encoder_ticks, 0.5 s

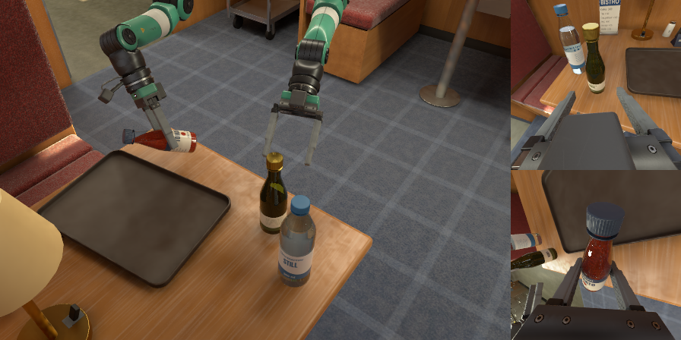R joints -17 18 80 -150 83 32, 368 42 87, 8 55 -83, -22 -80 -55, 48. L joints 21 -36 121 0 -28 0, 265 301 117, 79 30 -54, 36 -93 0, 80. Torso joints 554. Base. Camera 817 662 704, -56 -46 -69, -62 78 -1
1851,2258,2957,342,2994,2413,48,2287,1634,3430,2047,1735,2048,80,554,0,0,2048

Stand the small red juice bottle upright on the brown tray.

1864,2226,3005,354,2859,2208,38,2286,1634,3429,2046,1735,2050,80,554,0,0,2048
